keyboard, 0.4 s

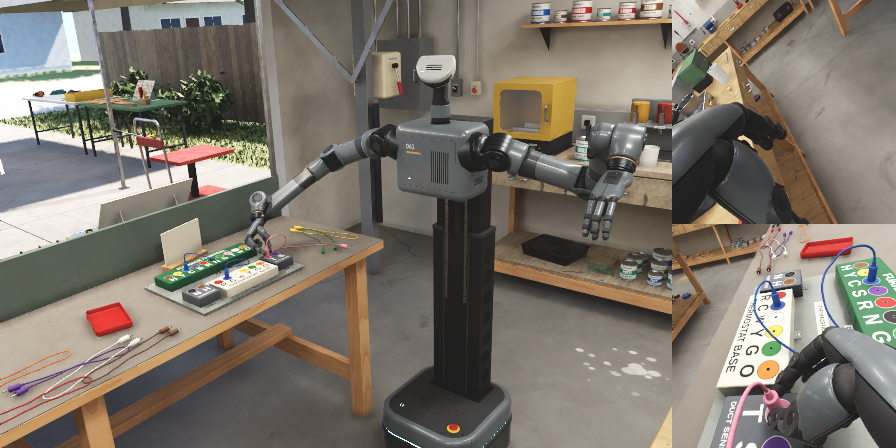R -311 810 2054, 53 69 -50, -79 17 -59, 2, tips 16 33 123, 24 58 125, 6 45 64, -14 43 56. L 616 520 1369, 0 100 0, 67 0 74, 96, tips 17 13 122, 29 -106 123, 6 -107 125, -18 -107 121. Base. Camera 879, -2 33 94, 100 6 0

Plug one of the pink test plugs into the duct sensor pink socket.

R> d1 f4 x2 thumb 2 8 -2 index 0 -7 -3
